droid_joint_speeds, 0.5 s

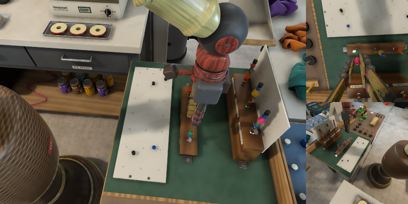R joints 7 23 26 77 0 54 8, 674 -82 160, 0 0 -100, 26 97 0, 16. Torso joints 257. Camera 514 -365 665, 9 57 -82, 99 -16 -1

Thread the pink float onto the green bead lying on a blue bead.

[0.00, 0.04, 0.04, 0.00, 0.00, -0.08, 0.00, 0.90, 0.000]
